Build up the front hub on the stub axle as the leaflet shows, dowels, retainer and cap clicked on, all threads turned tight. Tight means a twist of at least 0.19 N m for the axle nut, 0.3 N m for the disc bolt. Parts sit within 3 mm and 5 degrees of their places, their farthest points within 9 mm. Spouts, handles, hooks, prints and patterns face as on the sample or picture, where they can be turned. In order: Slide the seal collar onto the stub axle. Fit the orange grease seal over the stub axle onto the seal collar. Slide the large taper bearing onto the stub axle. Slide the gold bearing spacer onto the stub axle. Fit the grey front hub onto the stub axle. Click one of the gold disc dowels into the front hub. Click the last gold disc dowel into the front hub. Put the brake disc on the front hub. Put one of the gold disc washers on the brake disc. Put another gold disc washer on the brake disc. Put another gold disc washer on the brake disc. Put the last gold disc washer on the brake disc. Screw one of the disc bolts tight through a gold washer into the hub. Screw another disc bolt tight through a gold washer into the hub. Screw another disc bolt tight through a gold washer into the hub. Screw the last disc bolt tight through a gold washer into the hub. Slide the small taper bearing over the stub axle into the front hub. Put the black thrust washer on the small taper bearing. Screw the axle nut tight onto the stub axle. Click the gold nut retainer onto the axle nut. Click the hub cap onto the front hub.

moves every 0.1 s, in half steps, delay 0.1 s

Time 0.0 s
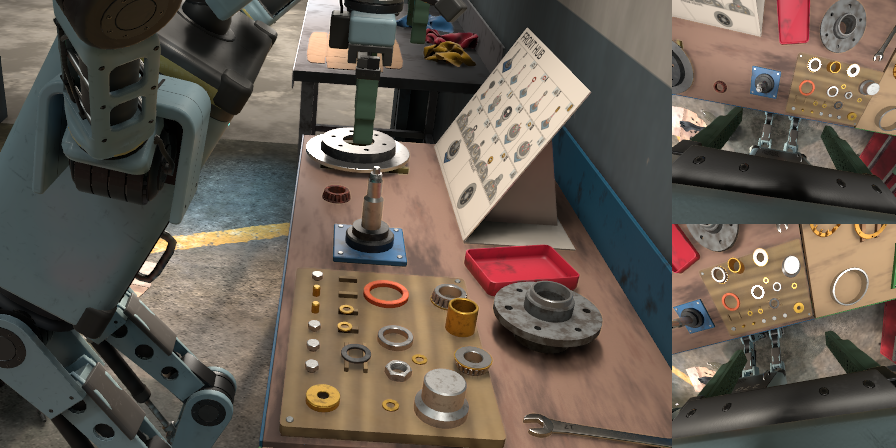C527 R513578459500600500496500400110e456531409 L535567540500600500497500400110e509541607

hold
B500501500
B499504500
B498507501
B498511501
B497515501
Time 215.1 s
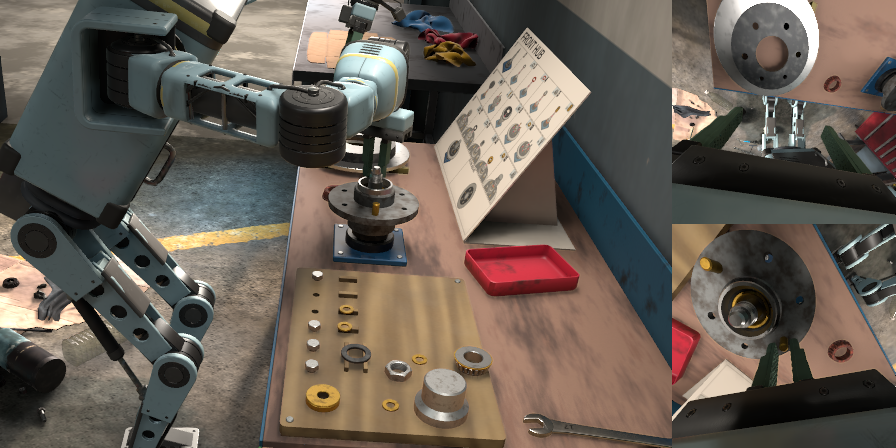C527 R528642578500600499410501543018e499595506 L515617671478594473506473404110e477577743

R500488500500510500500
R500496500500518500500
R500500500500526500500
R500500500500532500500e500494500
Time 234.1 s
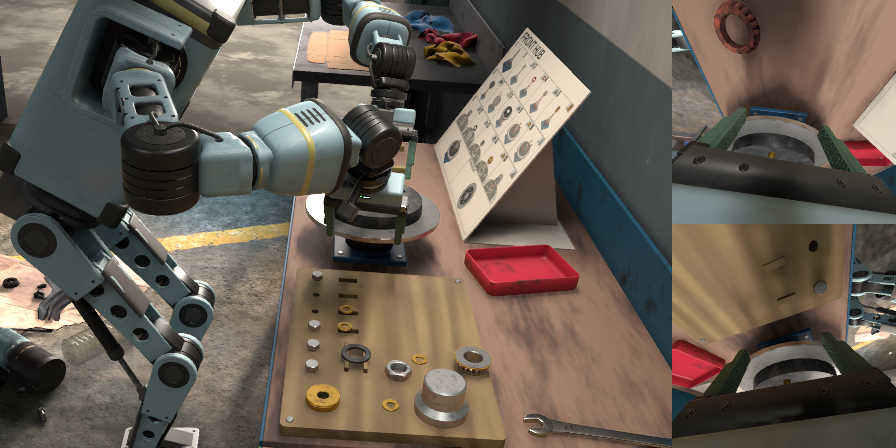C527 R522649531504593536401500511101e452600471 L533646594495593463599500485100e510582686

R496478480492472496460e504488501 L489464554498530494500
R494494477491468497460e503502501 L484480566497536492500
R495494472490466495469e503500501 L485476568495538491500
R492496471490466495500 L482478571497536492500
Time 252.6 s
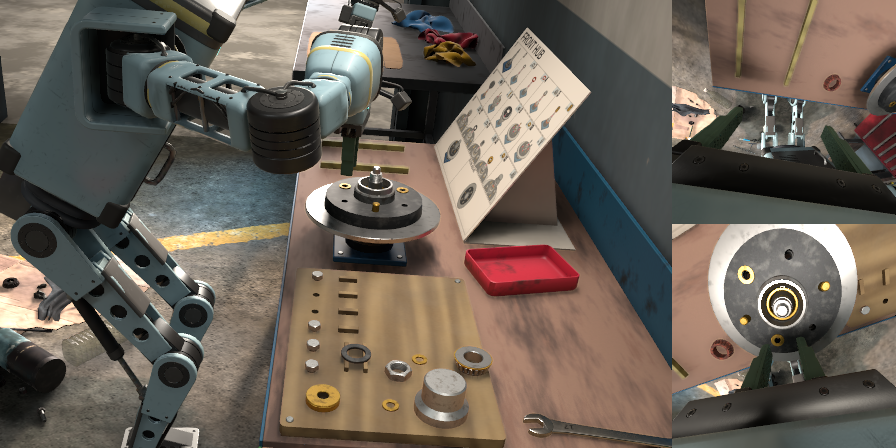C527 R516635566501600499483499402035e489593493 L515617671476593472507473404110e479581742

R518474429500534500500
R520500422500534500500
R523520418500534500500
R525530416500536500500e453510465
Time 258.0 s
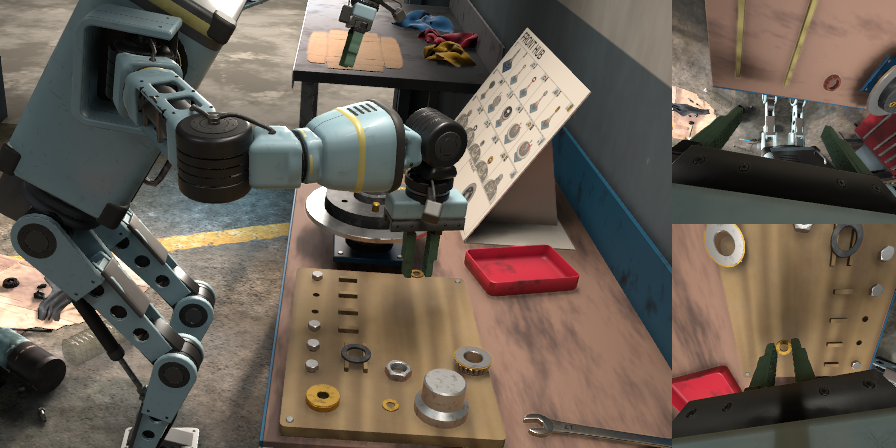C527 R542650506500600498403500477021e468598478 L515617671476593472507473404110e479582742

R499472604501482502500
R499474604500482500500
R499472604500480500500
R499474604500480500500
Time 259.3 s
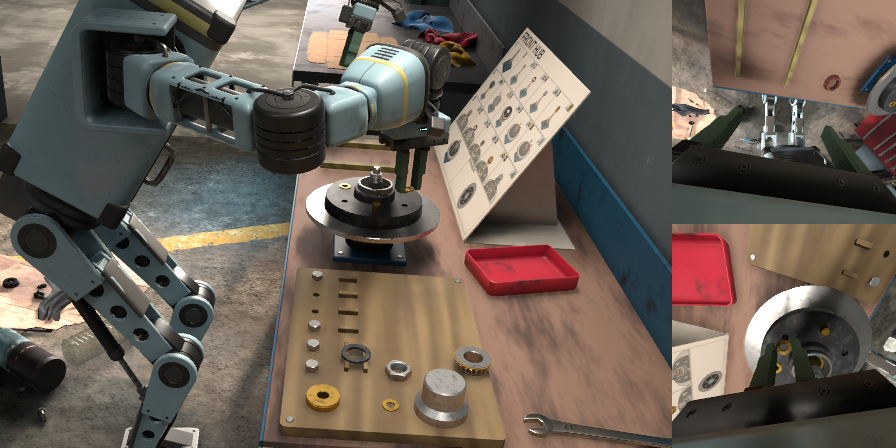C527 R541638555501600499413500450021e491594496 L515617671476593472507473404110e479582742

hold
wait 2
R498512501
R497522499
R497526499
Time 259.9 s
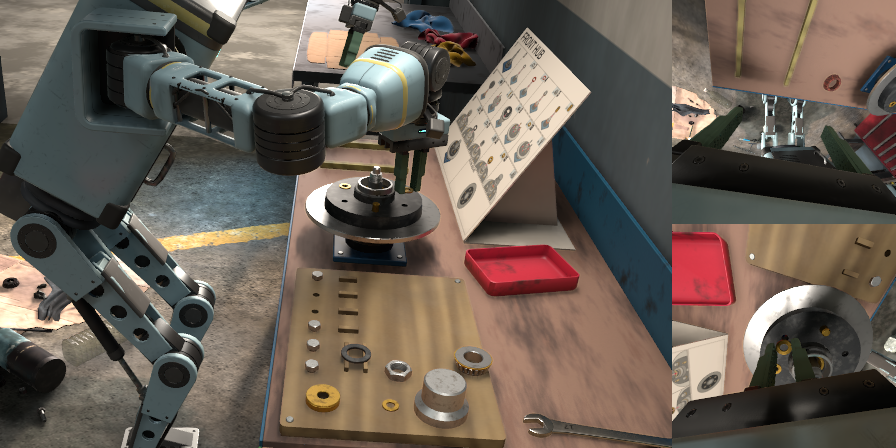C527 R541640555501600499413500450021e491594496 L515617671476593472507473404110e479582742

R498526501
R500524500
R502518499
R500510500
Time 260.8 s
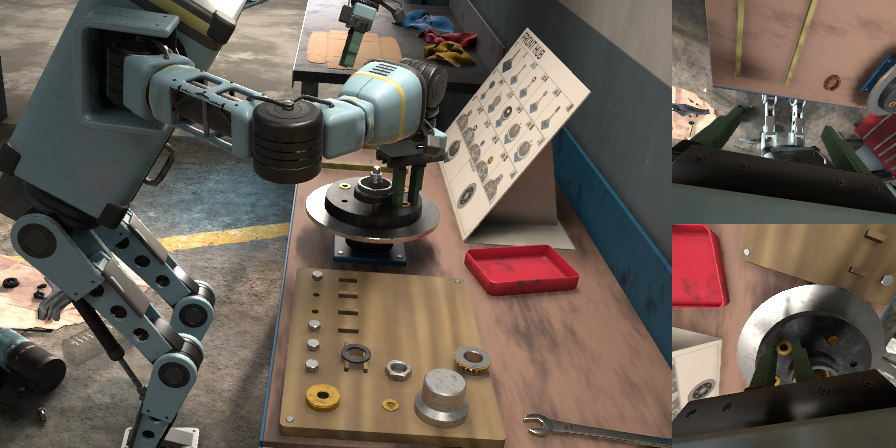C527 R541646555501600499413500450021e491598495 L515617671476593472507473404110e479582742

hold
hold
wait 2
R500478494500496500500
R498460482500492500507
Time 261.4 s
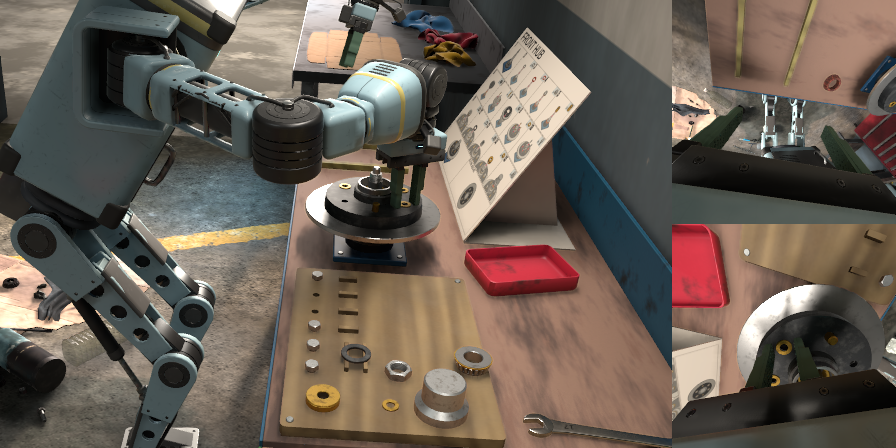C527 R541646555500600499413500450028e491598495 L515617671476593472507473404110e479582742

R496468451500488500500
R492490418500486500500
R490508400500486500500e442496447
R491518396500488500500
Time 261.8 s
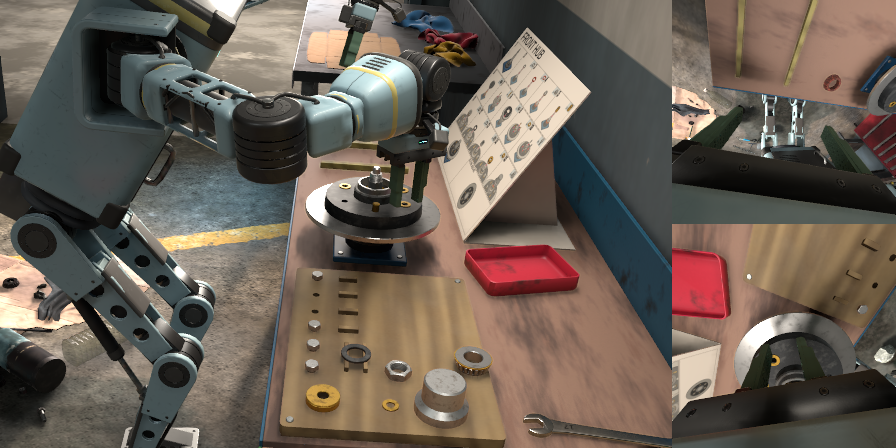C527 R539640542501600499418500442035e485595490 L515617671476593472507473404110e479582742

R491520396500488500500
R491522396500488500500
R490520394498490501500
R488520394498490501500
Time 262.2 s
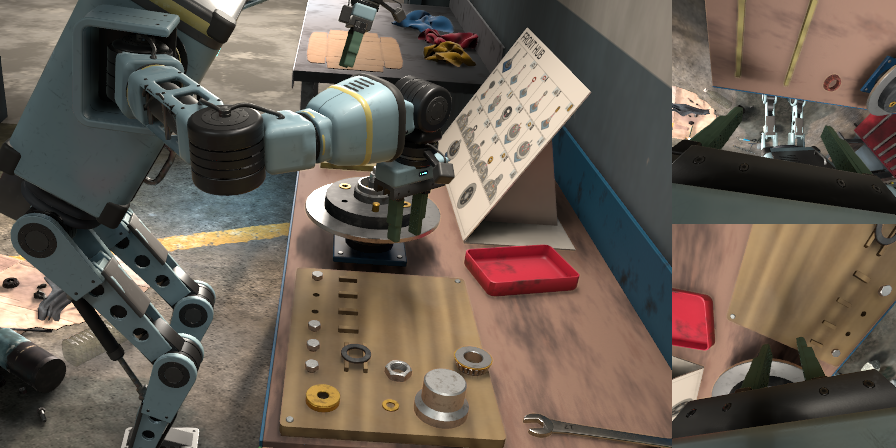C527 R538645519500600499424500435035e472596480 L515617671476593472507473404110e478581743

R489520396500488500500
R491520396500488500500
R490518394500488500500
R491520396500488500500
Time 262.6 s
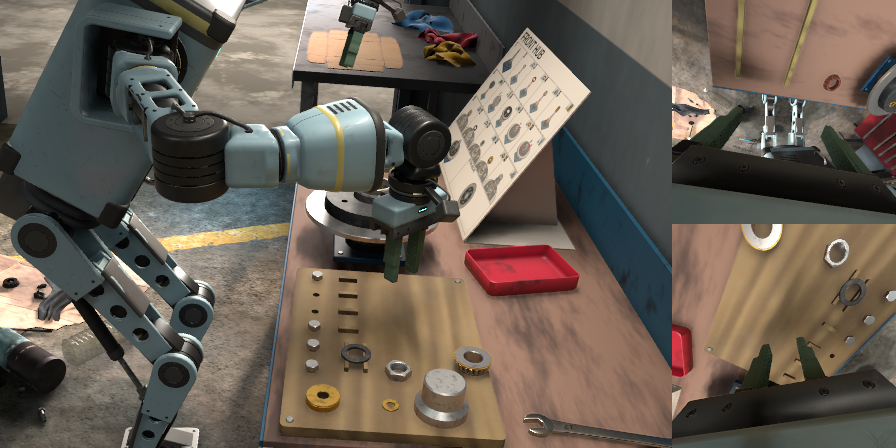C527 R535649496500600499430499429035e461597474 L515617671476593472507473404110e478581743

R491520396500488500500
R489520396498488501500
R491520396497488499500e490496495
R491520396500488500500e497496499
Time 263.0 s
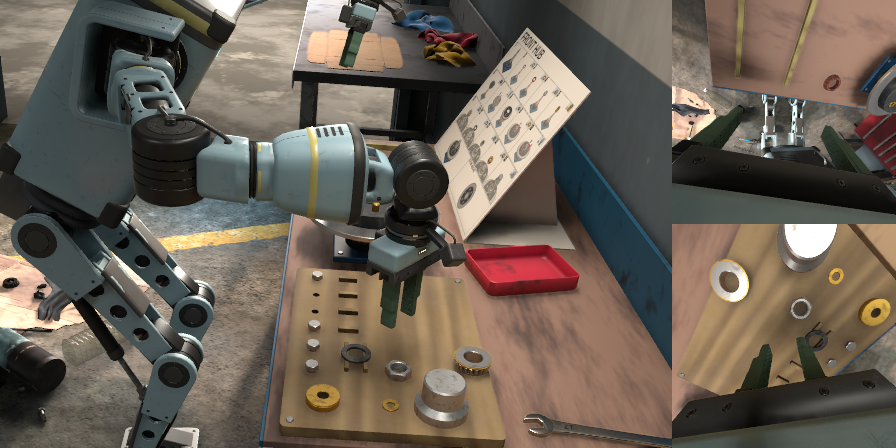C527 R533654473499600500437499423035e456598472 L515617671476593472507473404110e478581743

R489518398500490500500
R489520404498490501500
R494516424497492499500
R496510449497494499500
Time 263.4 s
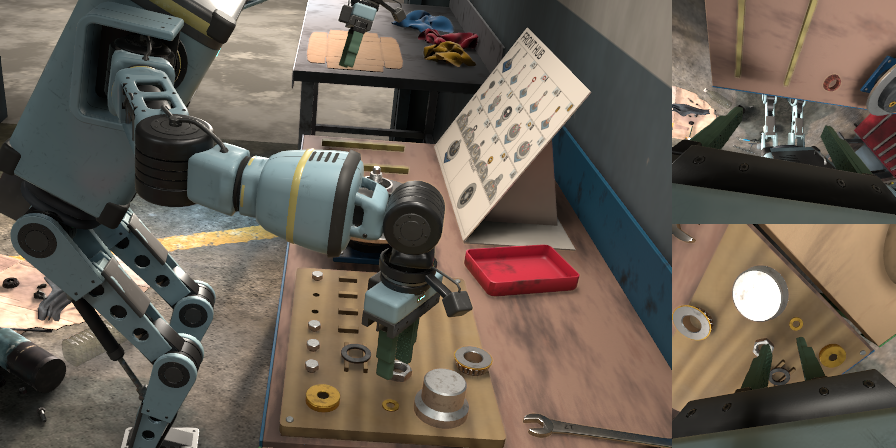C527 R531658451499600500443499418035e456598472 L515617671476593472507473404110e479581743

R498504475
R500500494500498500500
R500500500
R500500500
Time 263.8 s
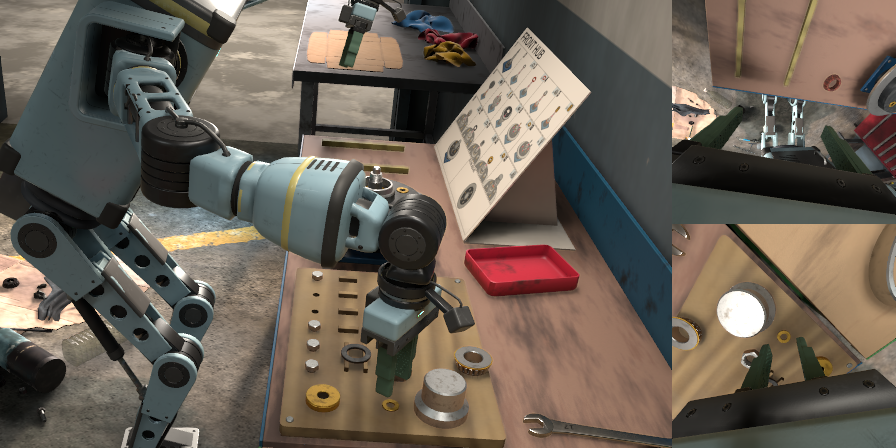C527 R531659446499600500445500417035e458598473 L515617671476593472507473404110e479581742

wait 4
R500516500500500500496
R500534500
R500538500
R503532501
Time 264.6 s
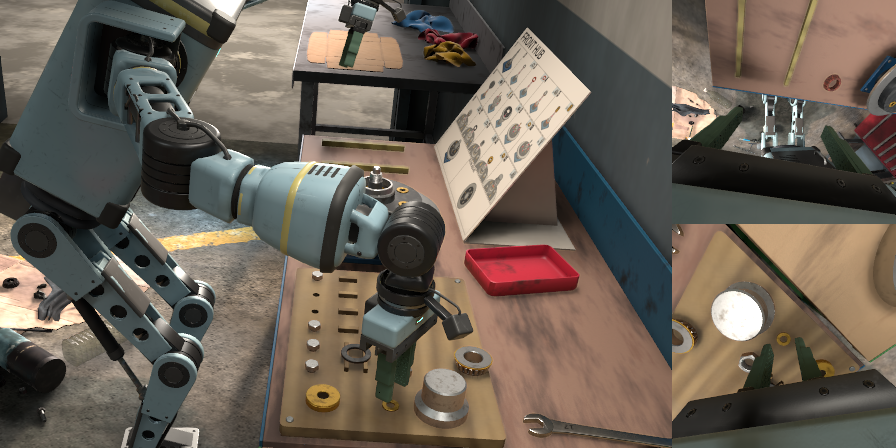C527 R531663446499600500445499417031e458599473 L515617671476593472507473404110e479581742

R503522501
R500514500
hold
hold
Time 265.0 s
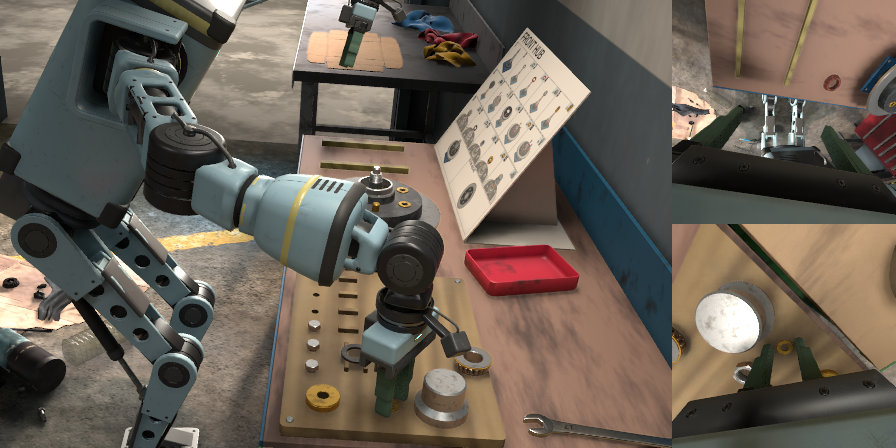C527 R531668447499600500445500417031e459601474 L515617671476593472507473404110e479581742

R500502500500500500486
hold
hold
R500502500
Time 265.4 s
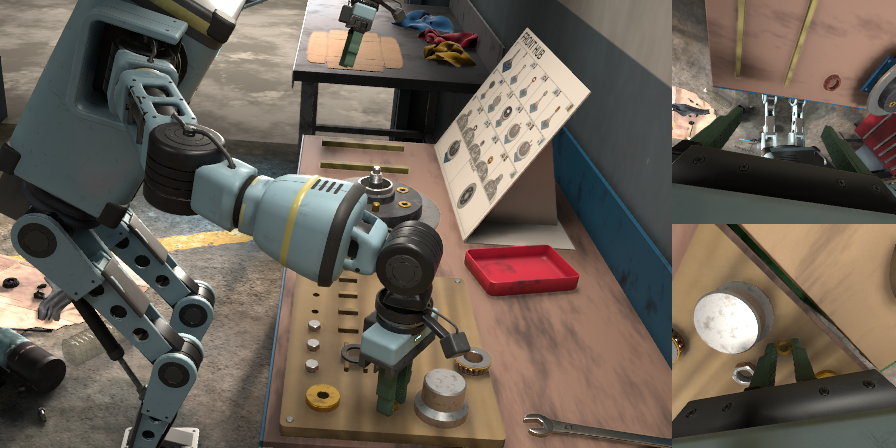C527 R531668447499600500445500417022e459601474 L515617671476593472507473404110e479581742

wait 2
R499478504500496500500
R499456515500490500500
R494450544500486500500
R489456575500482500500
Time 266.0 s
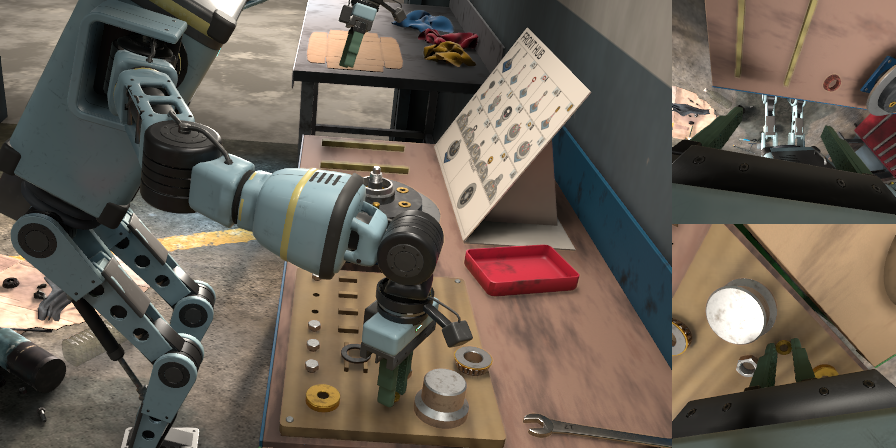C527 R531663448499600500448499415021e458600473 L515617671476593472507473404110e479581742

R487464595500482500500
R486474604501484502500
R485478606503484501500
R485478606503482501500
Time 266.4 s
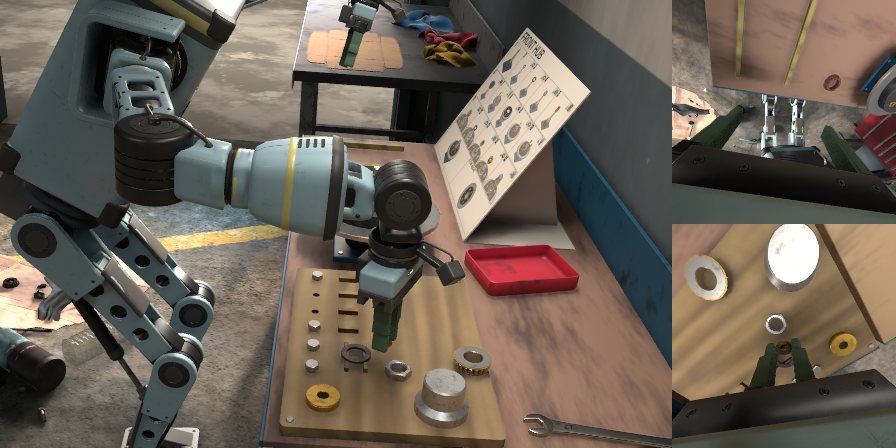C527 R528655467500600499459499409021e450597470 L515617671476593472507473404110e479581742

R485478608502482499500
R485478608500484500500
R485476608501484502500e516494503
R485478608503484501500e525490506
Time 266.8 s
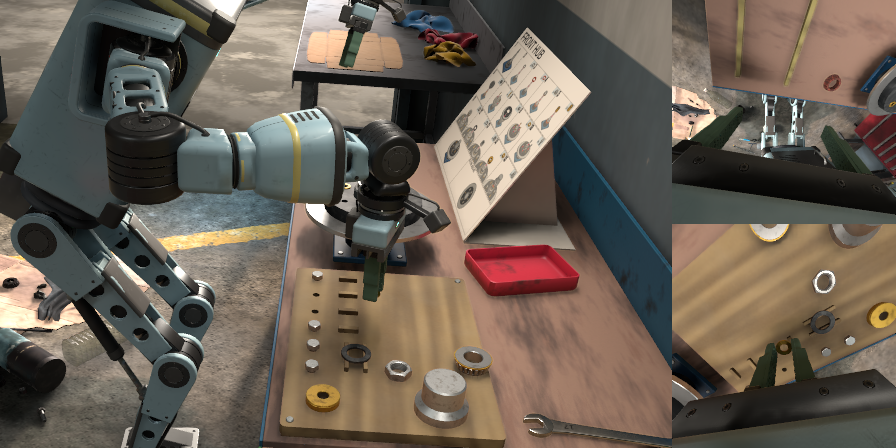C527 R524650490500600499472499404021e449596470 L515617671476593472507473404110e479581742

R485478608503484501500
R485478606500482500500
R485478608500482500500
R485478608503482501500
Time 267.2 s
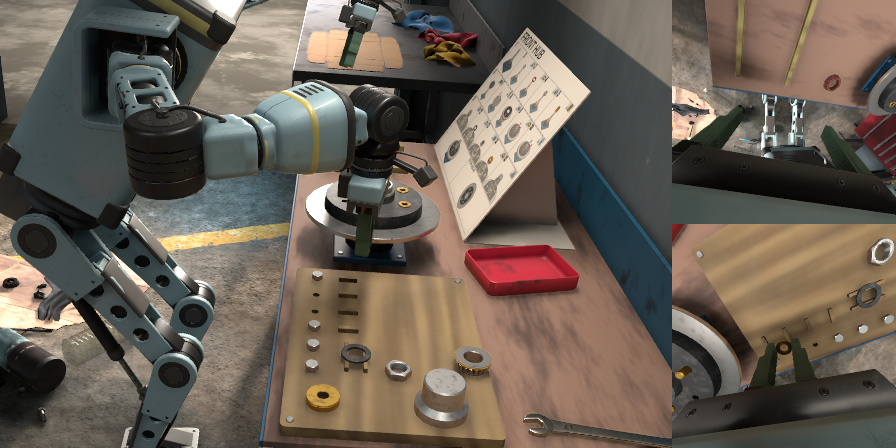C527 R521645513500600498484499401021e455595472 L515617671476593472507473404110e479582742

R485480606503484501500
R487482606500484500500
R486484604500486500500e567494537
R486488597500486500500e567494543
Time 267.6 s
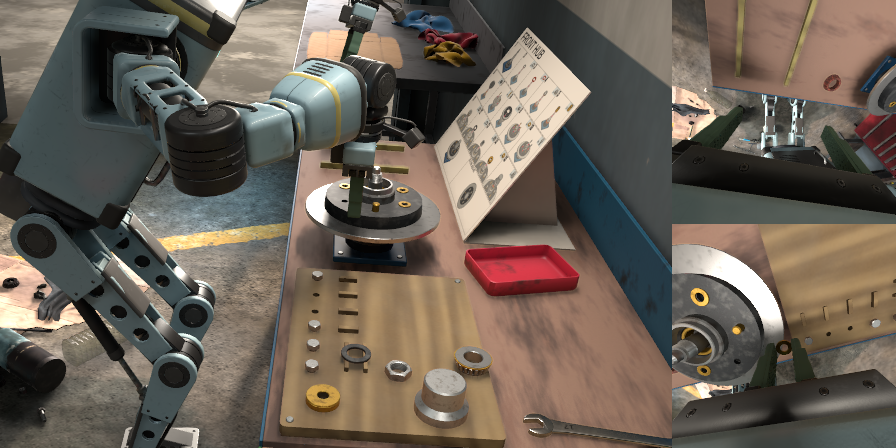C527 R517641537501600499497499400021e468595477 L515617671476593472507473404110e479582742

R490492577500490500500e555496539
R493494555503492501500e536498526
R495496529e517496513
hold
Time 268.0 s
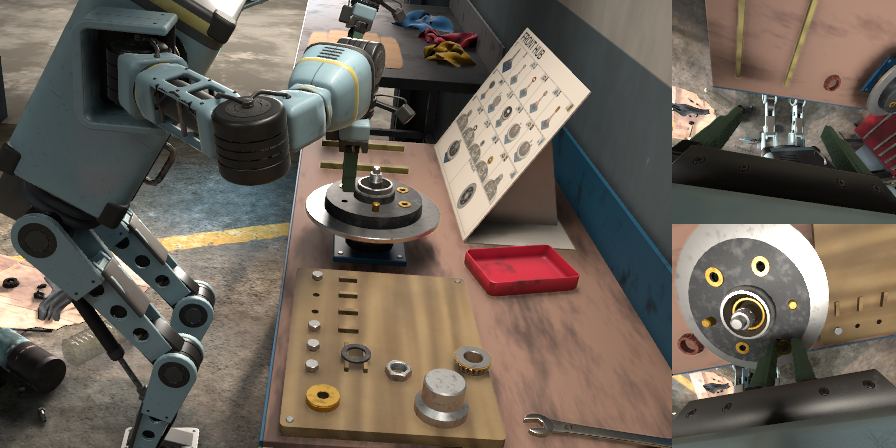C527 R515638554500600499505499400021e480594485 L515617671476593472507473404110e479581742

hold
hold
hold
hold
hold
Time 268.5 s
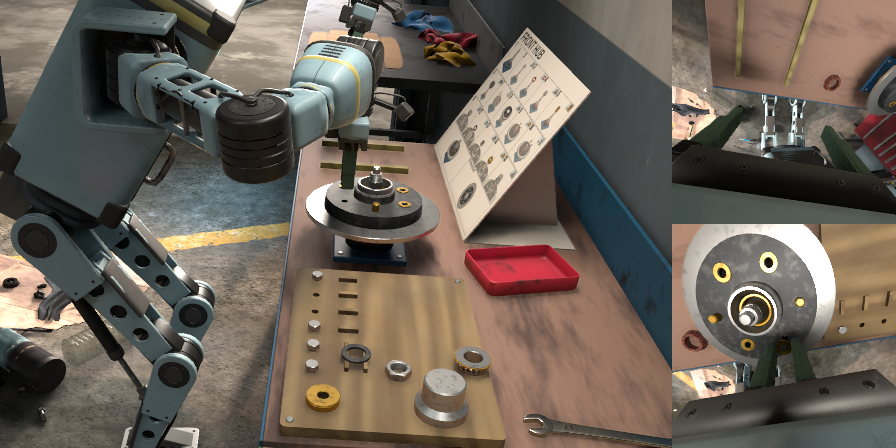C527 R515638555500600500506499400021e480594486 L515617671476593472507473404110e479581742

R500512500
R498522501
R498526501
R498524501
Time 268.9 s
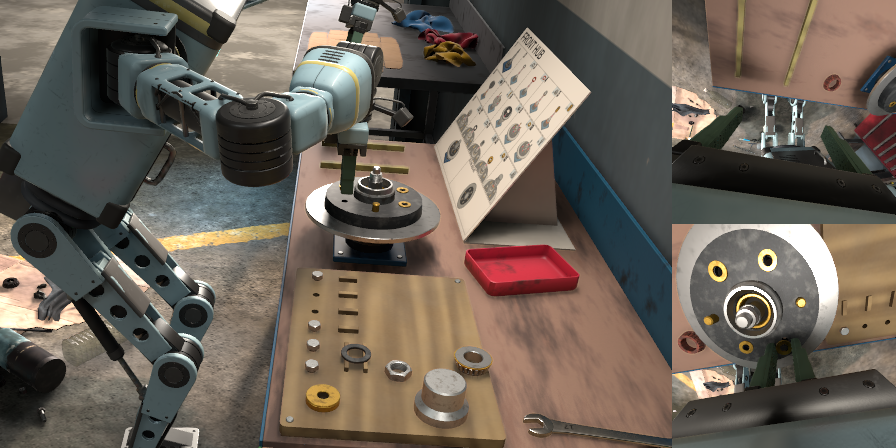C527 R514641555500600500506499400021e480595486 L515617671476593472507473404110e479581742

R500522500
R500520500
R500512500
hold
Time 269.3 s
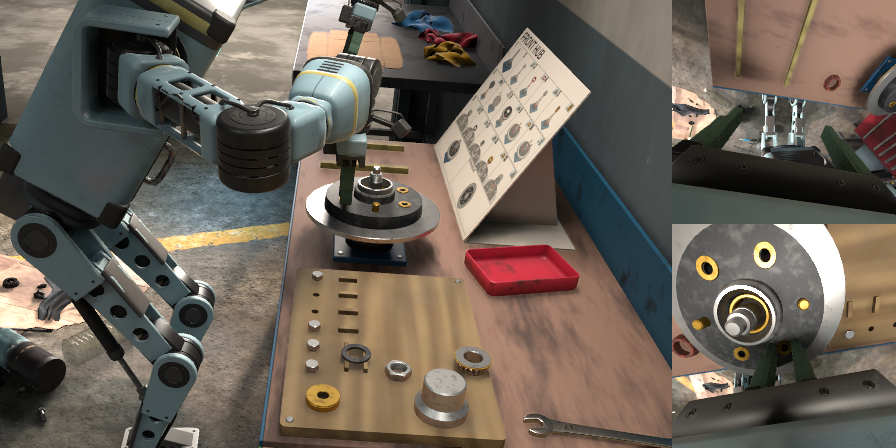C527 R514646555500600500506500400021e480597485 L515617671476593472507473404110e479581742

hold
R500500500500500500510
R500500500500500500507
hold
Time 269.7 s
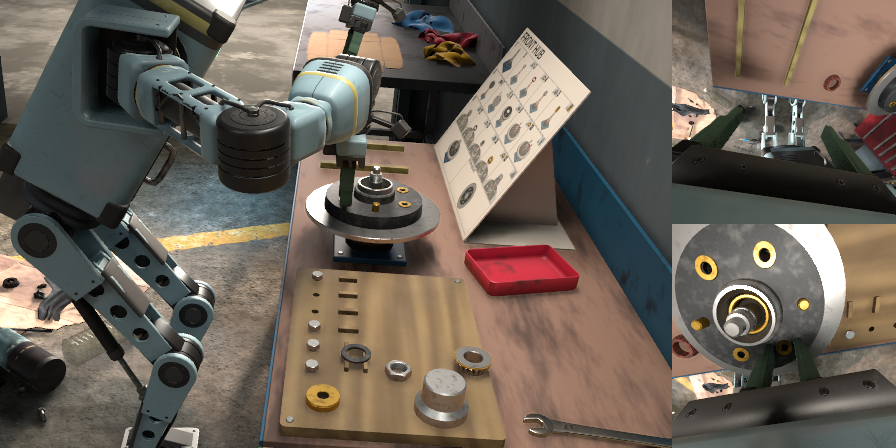C527 R514646555500600500506499400031e480597485 L515617671476593472507473404110e479581742

hold
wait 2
R499482496500494500500
R496464489500488500503
R492466469500482500500
